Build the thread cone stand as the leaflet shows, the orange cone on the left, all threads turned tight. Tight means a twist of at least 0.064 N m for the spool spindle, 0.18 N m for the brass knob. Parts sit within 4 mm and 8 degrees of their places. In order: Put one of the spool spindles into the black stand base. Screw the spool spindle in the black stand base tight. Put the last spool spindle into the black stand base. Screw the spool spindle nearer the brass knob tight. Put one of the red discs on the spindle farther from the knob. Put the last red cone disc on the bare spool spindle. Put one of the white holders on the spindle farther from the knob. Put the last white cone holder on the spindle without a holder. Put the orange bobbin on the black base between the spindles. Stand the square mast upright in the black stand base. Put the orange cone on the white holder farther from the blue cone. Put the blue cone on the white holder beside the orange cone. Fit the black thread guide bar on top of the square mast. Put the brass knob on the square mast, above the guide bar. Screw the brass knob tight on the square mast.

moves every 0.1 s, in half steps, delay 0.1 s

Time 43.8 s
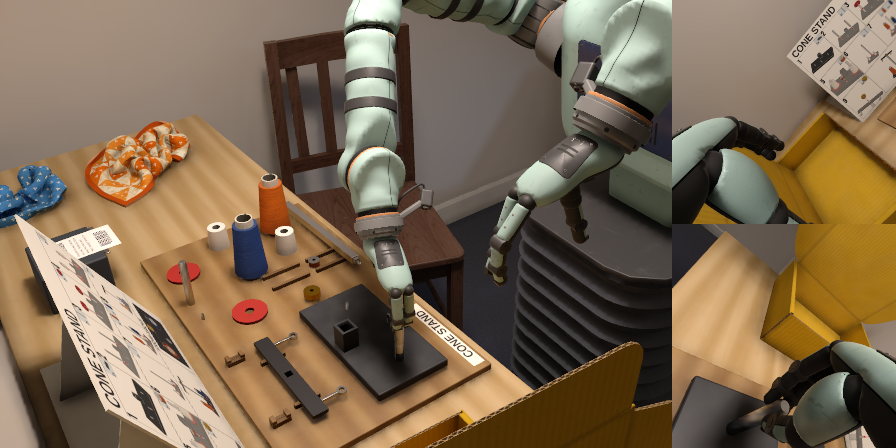C533 R512659438500600500514500401005t511529604i520547605m505547605e515564512 L541595384500600500589500547080t513510603i518411604m503410605e629573368

R501496502500604500500t505513495i499495498
R499496503500604500500e579474425
R499496503501604502500t509513495m500493496e559496441
R501496502501604502500e533514458
R501496502500602500500e508534470
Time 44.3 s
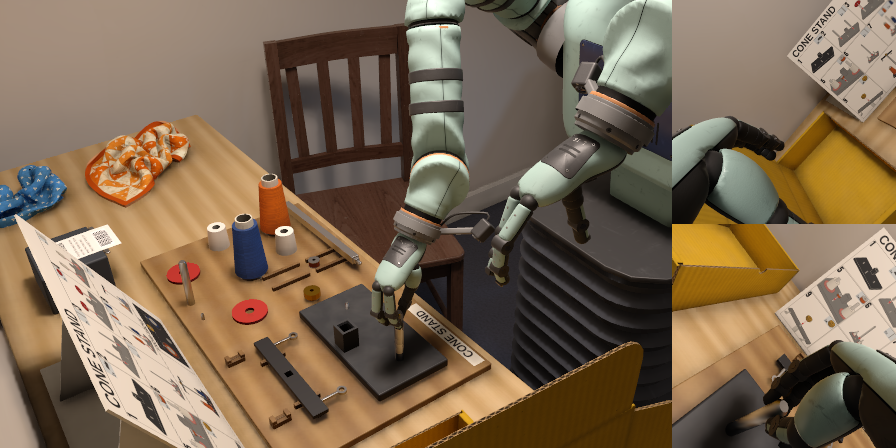C533 R512659438500600499419499441003t508530603i521546604m505546604e533554496 L542595384500600500589500546080t513510603i518411604m503410605e629573368

R504496500500604500500t511512496i498494498m499496498e491548480
R507498500502590499500m499499500e487554482
R506496499502550499500t512511496i497493497
R505496497500516500500t506511497m500497500e497516495
hold
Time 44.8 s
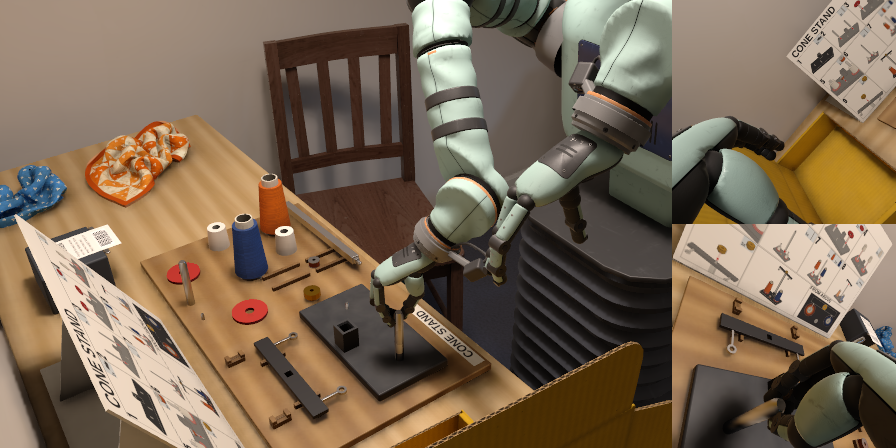C533 R512659439500600500400500508000t507533602i520547605m505543603e532563491 L541595384500600500589500546080t513510603i518411604m503410605e628573368

hold
Ri499491497
R503496498500498500500t507505499i500496499m500501500e489512504
Rt507497501i500502500m500507501e483516507
R503496498500492500500t507493502i500505500m500509501
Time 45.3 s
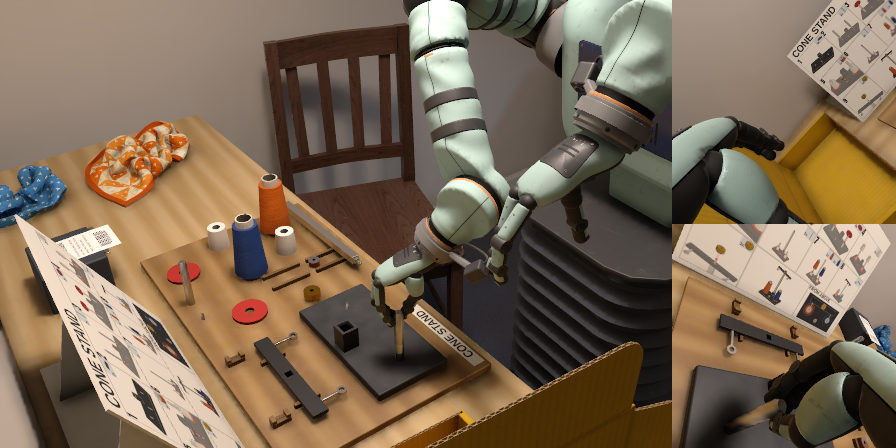C533 R512659439499600500400499508000t506533602i520548605m505544604e531565491 L541595384500600500589500547080t513510603i518411604m503410605e629573368

R502498499500458500500t507492502i500505500m500508501
R502498499500424500500t506494501i500504500
R501498502499408498500t504496501i500502500
R500498504499406498500t501499500
R500498504500406500500t499501500i500499500
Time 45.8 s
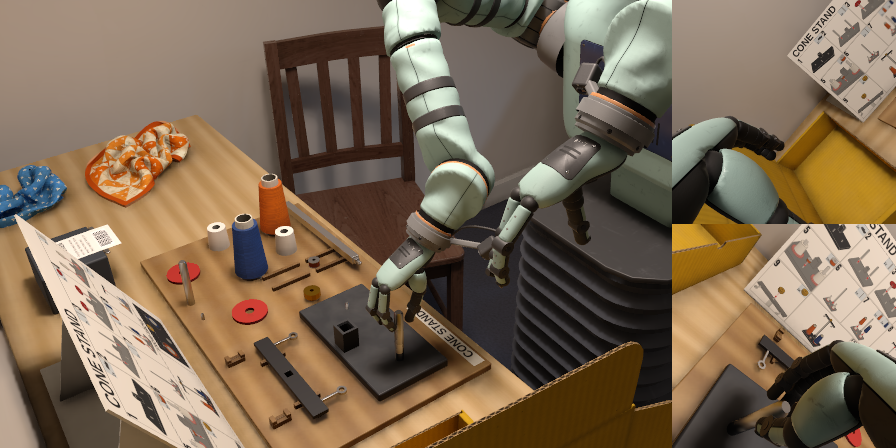C533 R512659438500600500412500453016t514524605i520553605m505553605e522565501 L541595384500600500589500547080t513510603i518411604m503410605e628573368

R501498502500404500500
R501498502499404498500e476504546
R501498502499404498500t499503500i500498500m500498500
R503498501497404499500t500505500i500495500m500496500
R500494500497412499500t500505500e563456425
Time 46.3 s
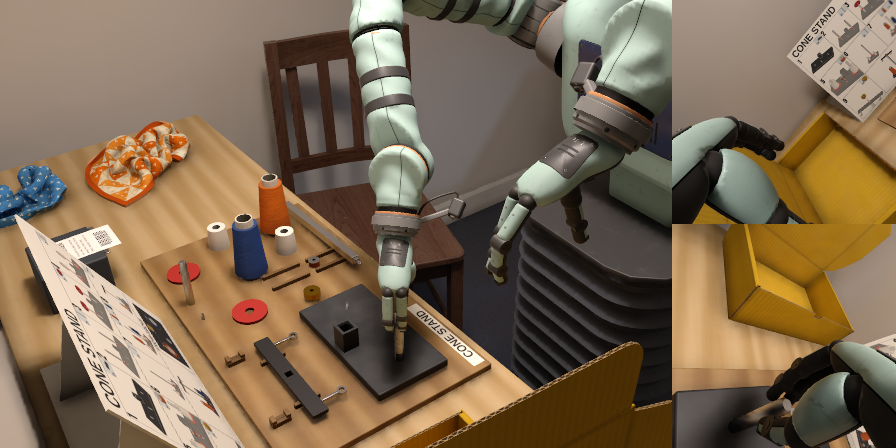C533 R512660438500600501483501402013t513527605i520552605m505552605e514565514 L541595384500600500589500547080t513510603i518411604m503410605e629573368

R498490501498446501500t500505500i500495500m500496500e546478444
Rt500501499i500495500m500496500
Rt500503499i500499500m501500500
R499498503500500500500t500508498i499498499m500499499
Rt501514496i499496498m500496498
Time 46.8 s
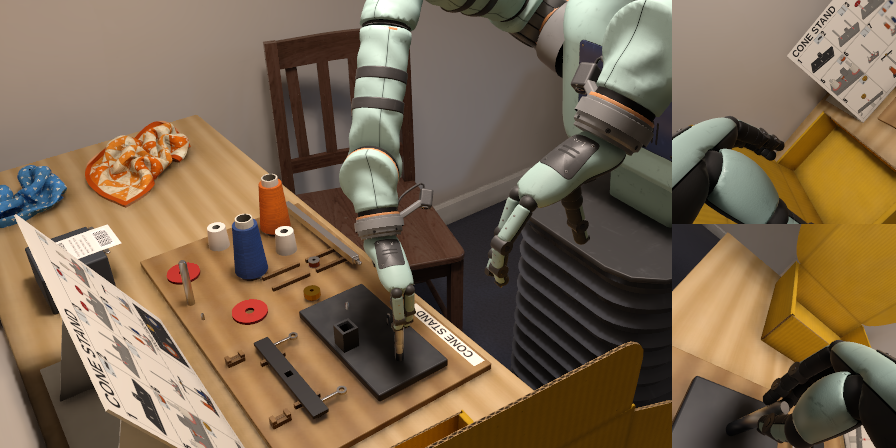C533 R512659438500600500516500401008t513528605i520547606m506549605e522559504 L541595384500600500589500547080t513510603i518411604m503410605e628573368

Rt501516495i498494497m499494497
R501496502500506500500
R500498500498538501500t501517494i498493497m499493497
R503500501500570500500e434546574
R502498503501586497500t502518493i499494498m500496498e437568571
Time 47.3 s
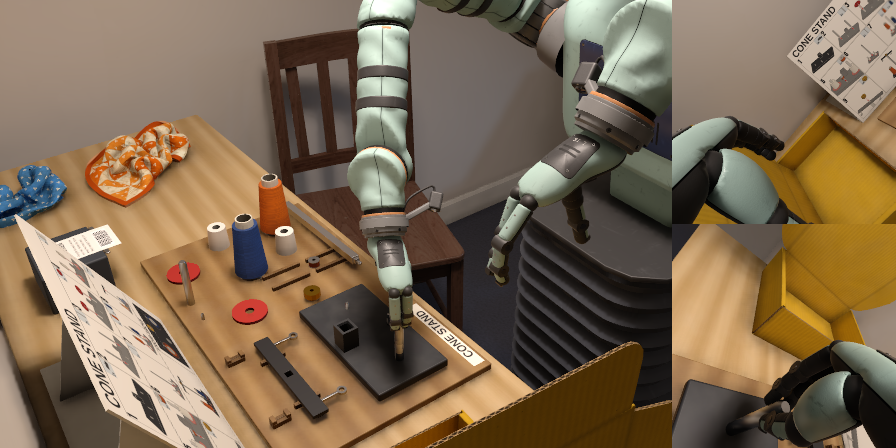C533 R512659438499600500496500400005t512529605i519546605m505547604e520560507 L542595384500600500589500546080t513510603i518411604m503410605e629573368

R498496504499592498500m500494497
R499496503498596501500e501524478
R500496500500596500500t507515494m500492496
R500496500500596500500
R499496503501596502500
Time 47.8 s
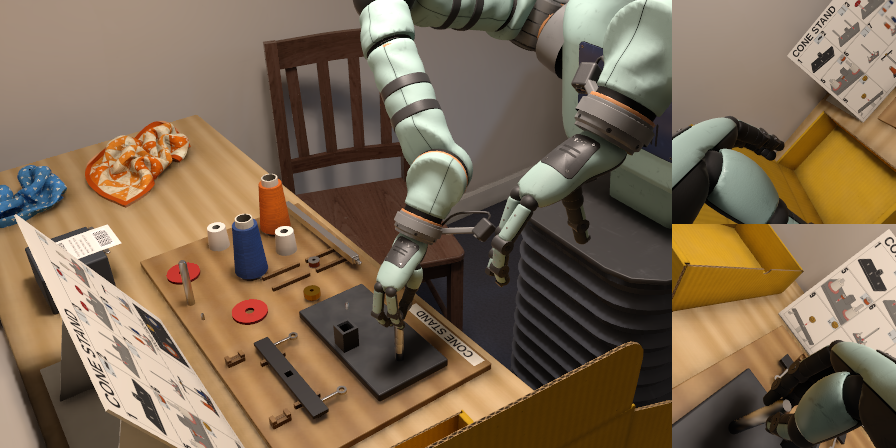C533 R512659438501600500421501439003t507532604i520545605m505549605e514569511 L542595384500600500588500547080t513510603i518411604m503410605e628573368

R498496504501596502500t511515495m500491496e558492423
R499496505499594503500
R500494504499564503500t514515495i498495498
R503496501500524500500i498493497m500495497
Rt514514495i497490496
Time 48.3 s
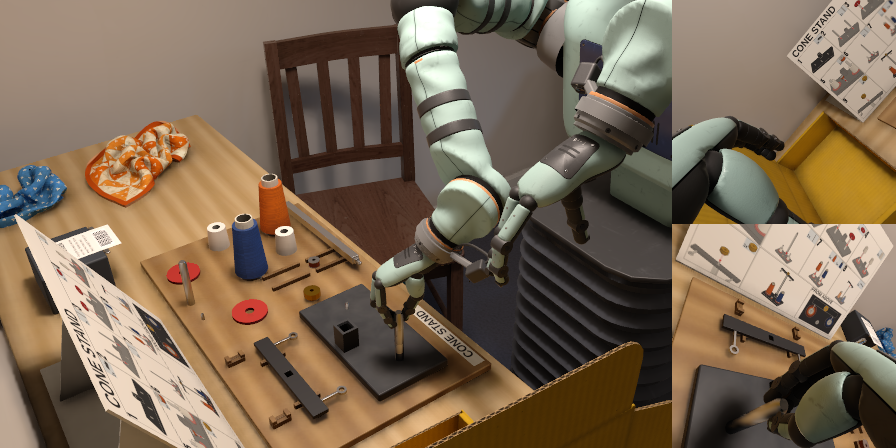C533 R512659438500600500400500506001t507533603i520547605m505545604e527568494 L541595384500600500589500546080t513510603i518411604m503410605e628573368

hold
Rt511512496i498492497m499497499
R502496499500500500500t505505499i499496499m500499500
Rt500499500i501500500m500501500
Ri500501500
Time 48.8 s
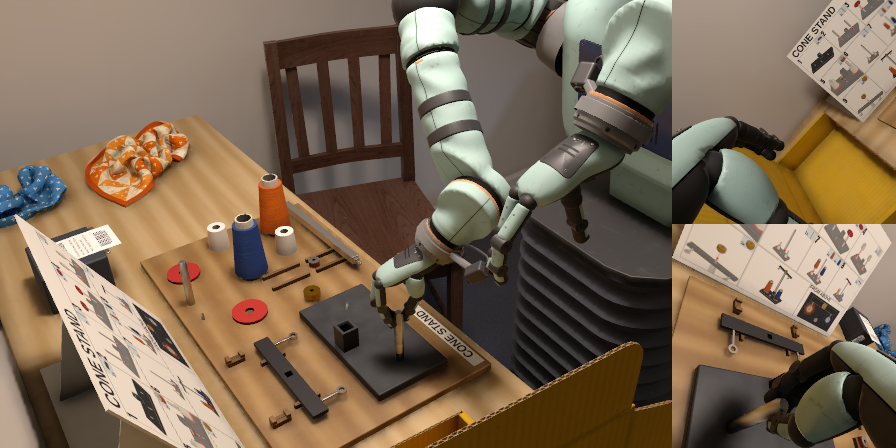C533 R512659438500600500400500509002t507532604i520548606m505546604e527568493 L541595384500600500589500547080t513510603i518411604m503410605e629573368

R501496502t501498500i500502500m500502500
Rt501498500i500503500m500502500
Rt501495500i500505500m500505500
R501486502t504489500i500510499m500513500
R501472502t505487501i500510500m500517501
R502468503t504491501m500511501
R502470503t503495500m500504501
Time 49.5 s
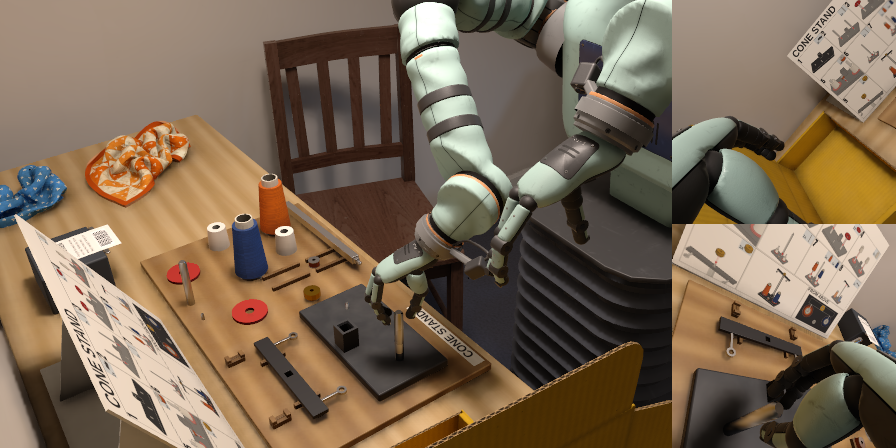C533 R512656438500600500400500509024t510522604i521558605m505558604e527566494 L541595384500600500589500547080t513510603i518411604m503410605e628573368

R502480503
Ri499501500
hold
hold
R494466506500498500500
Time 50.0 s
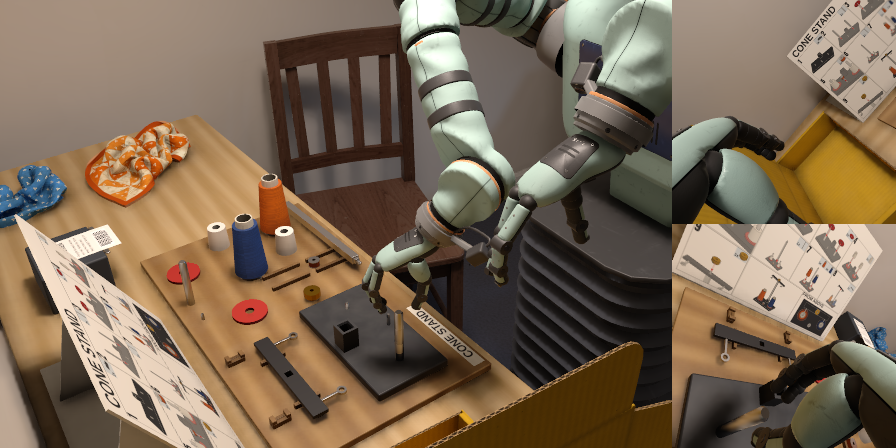C533 R512653438500600500400500508032t512517604i520562606m505562605e527563495 L541595384500600500589500547080t513510603i518411604m503410605e628573368

R484440512500494500500
R453458527500490500500
R420486541500486500500
R403502548500482500500
R400508550498482501500
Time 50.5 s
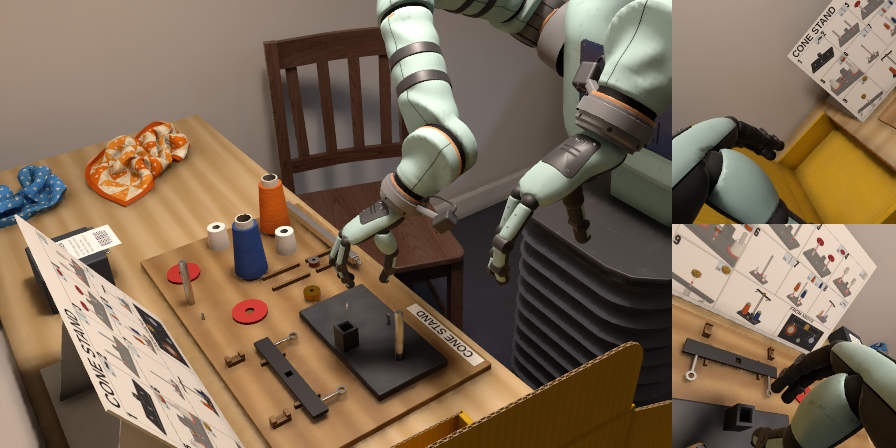C533 R502645443500600500400500501032t513517604i520562606m505562605e521559505 L542595384500600500589500546080t513510603i518411604m503410605e628573368

R402508549498484501500
R404506550500484500500
R406504549500482500500
R403506548499482503500
R402506549499482503500
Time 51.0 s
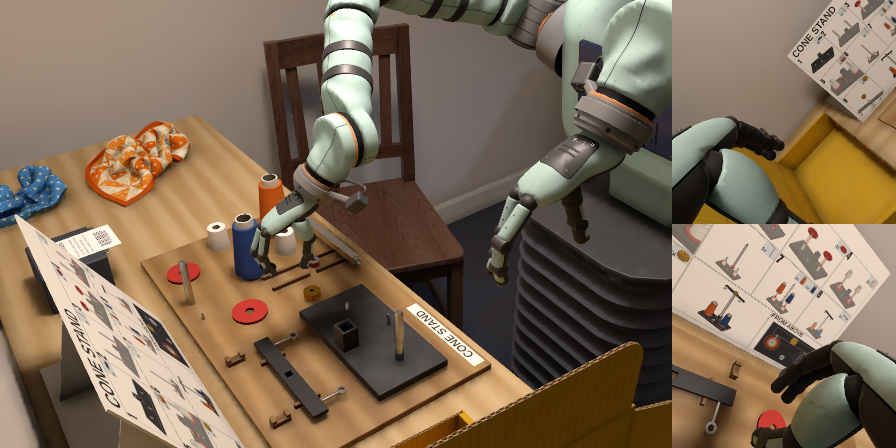C533 R471647457500600500402500482032t513517604i520562606m505562605e509566524 L541595384500600500589500547080t513510603i518411604m503410605e629573368

R402506551498482501500
R403506548498482501500e485538530
R403506548500484500500
R405506547499484503500
R408506545499482503500
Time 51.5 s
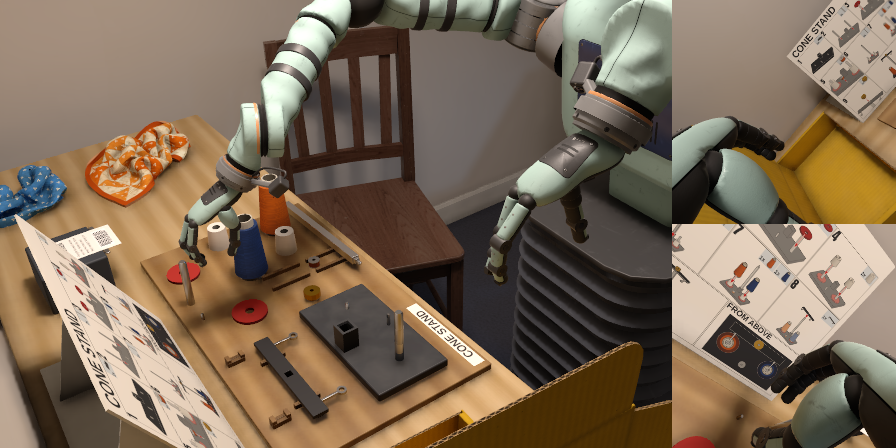C533 R443650470501600500406501467032t513517604i520562606m505562605e504577536 L541595384500600500589500547080t513510603i518411604m503410605e629573368

R423504539498486501500
R444502527498490501500
R471500514
hold
hold
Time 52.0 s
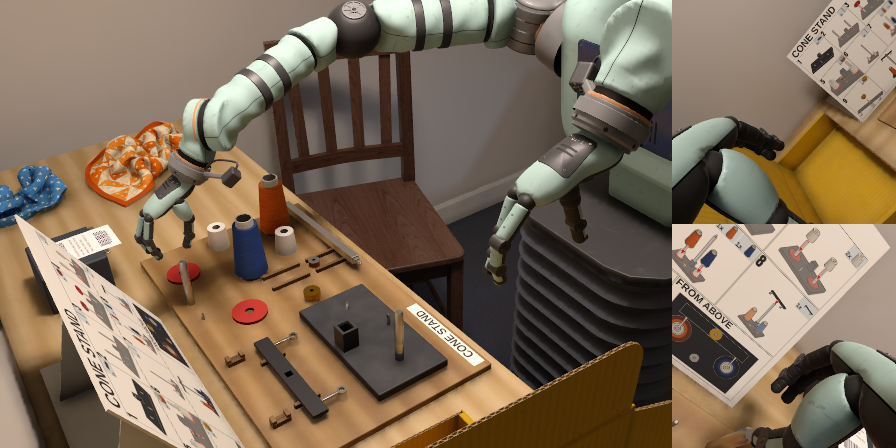C533 R427652478500600500409500458032t513517604i520562606m505562605e503589535 L541595384500600500589500547080t513510603i518411604m503410605e629573368

hold
hold
hold
R505498501
R507498500
hold
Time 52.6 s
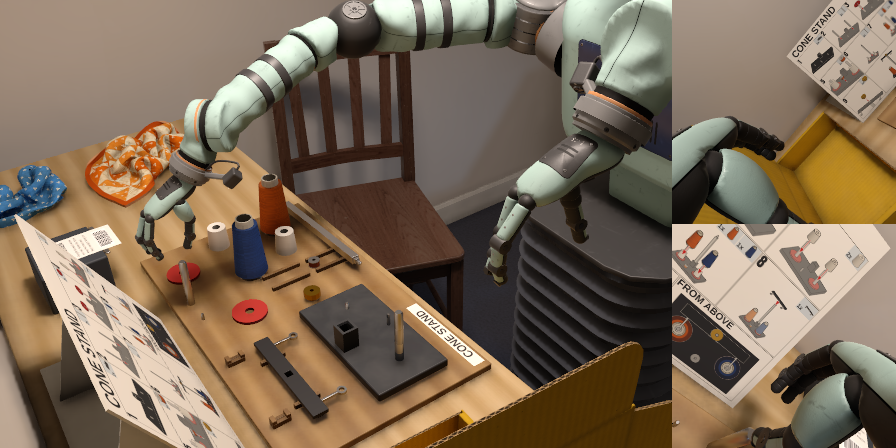C533 R428652477500600499409500458032t513517604i520562606m505562605e503589536 L541595384500600500589500547080t513510603i518411604m503410605e629573368

hold
hold
R510518513500502500500t500504501i500494500m500495500
R515540522502504499500
R510544517t500504500i500494500m500495500
R504538507500502500500t500505500m500496500
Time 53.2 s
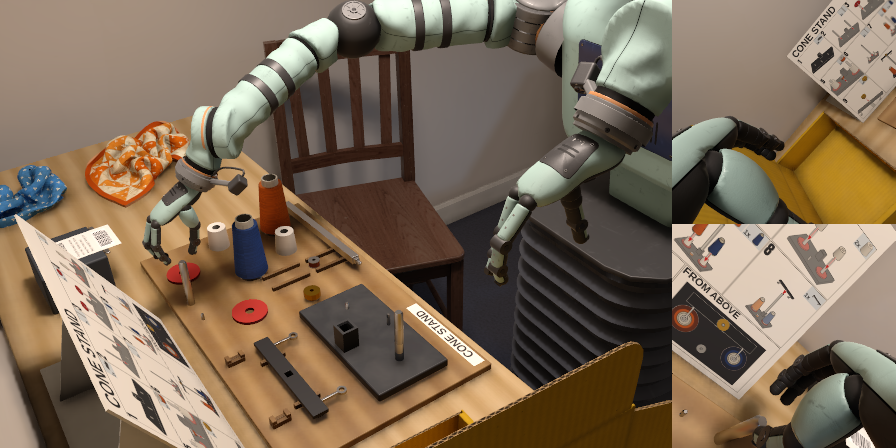C533 R429655479500600500409500459029t513518604i520559606m505560605e502590537 L541595384500600500589500547080t513510603i518411604m503410605e629573368

R504522502t500505499i500497499m500498499
Rt500501500i500499500m500498500
Rt500501500i500498500
R504496502t500504499i500497500m500497500
Rt500504500i500496500m500496500
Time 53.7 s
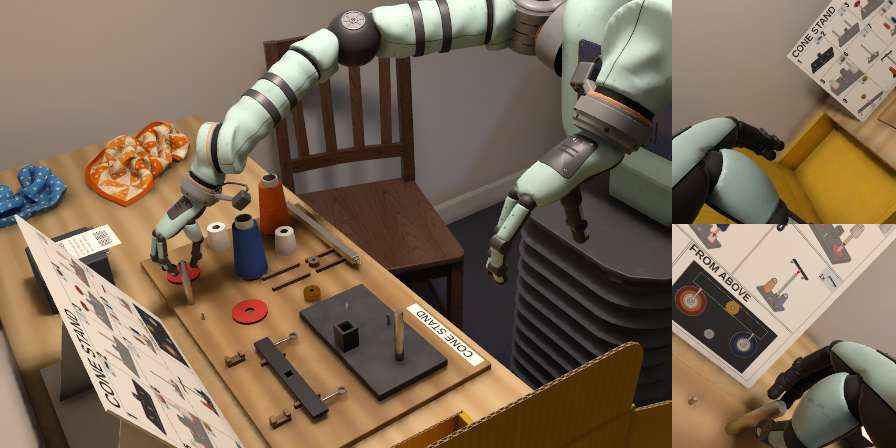C533 R429662480500600500408500460019t513523604i520554605m505555605e503593537 L541595384500600500589500547080t513510603i518411604m503410605e629573368

Rt500504500i500495500m500495500
Ri500495500m500496500
Rt500503500i500495500m500495500
Rt500504500i500494500m500495500
Rt500499500i500500499
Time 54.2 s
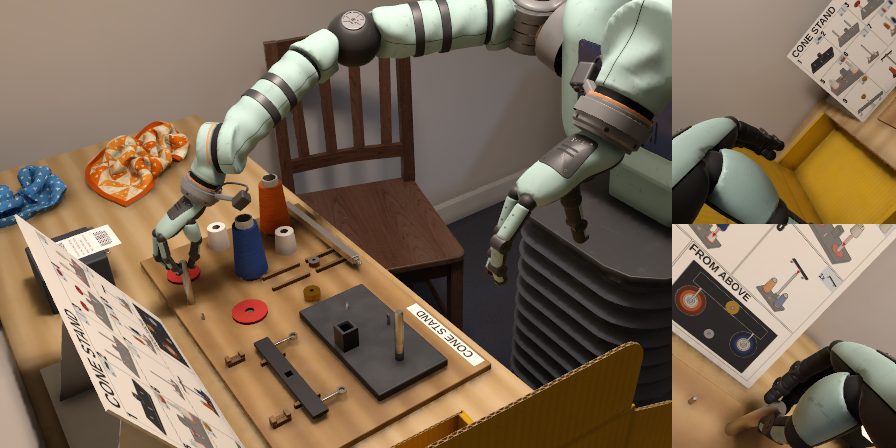C533 R429662480500600500408500460008t513527604i520548606m505548605e503593537 L541595384500600500589500547080t513510603i518411604m503410605e629573368

Rt500502500i500498499m500500499
Rt501507498i499497498m500499499
Rt501512496i499495498m500498498
Rt501509498i499496499
Ri499495499m500496499
